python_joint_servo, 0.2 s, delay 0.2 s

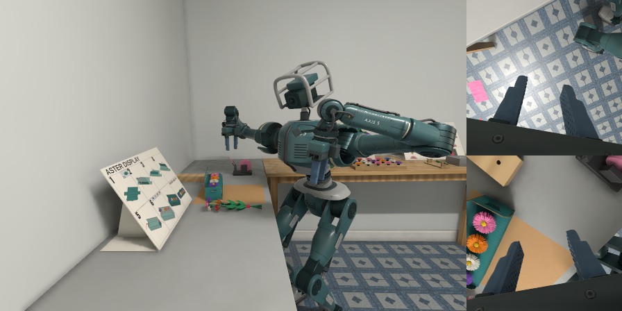R joints 87 101 -48 137 -59 116 -57, 214 -369 206, 1 -1 -100, -98 -17 -1, 53. L joints 129 76 -104 117 115 -100 -34, 351 315 202, 2 -15 -99, -98 -21 1, 40. Torso joints 264. Base. Camera 950 745 416, -55 -82 -19, -83 56 -4
right.servo_j([1.527, 1.760, -0.831, 2.385, -1.038, 2.020, -0.997])
right.gripper.move(0.053)
left.servo_j([2.245, 1.332, -1.807, 2.046, 2.007, -1.752, -0.585])
left.gripper.move(0.040)
torso.move(0.264)
base.move(0.000, 0.000, 0.000)

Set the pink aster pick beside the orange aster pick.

right.servo_j([1.442, 1.878, -0.685, 2.406, -0.951, 2.018, -1.058])
left.servo_j([2.242, 1.334, -1.808, 2.049, 2.005, -1.749, -0.586])
torso.move(0.266)
